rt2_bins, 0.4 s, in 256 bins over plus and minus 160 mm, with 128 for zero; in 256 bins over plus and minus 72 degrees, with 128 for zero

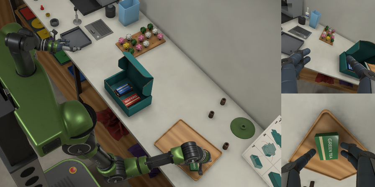R 582 -428 36, 14 20 -97, -82 58 0, 64, tips 0 -41 145, 12 40 147, -12 40 147. L 408 420 226, 88 -7 -46, 11 -93 35, 92, tips 0 55 145, 12 -54 147, -12 -54 146. Base. Camera -167 -820 1679, 38 44 -81, 80 -60 5

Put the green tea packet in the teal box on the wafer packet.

0 128 128 124 128 128 128 154 128 129 128 128 125 128 128 122 128 128 128 128 128 128 128 68 128 128 128 128 128 128 128 128 128 128 128 128
